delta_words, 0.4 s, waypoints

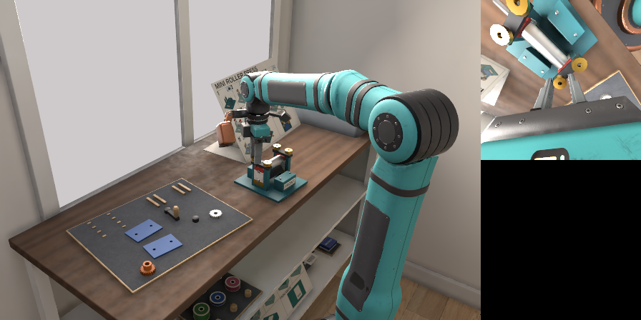R 56 627 1185, 0 100 0, 27 0 -96, 29. Camera 740, 1 47 88, 100 -2 0

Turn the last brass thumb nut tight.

R right 0 ccw 18
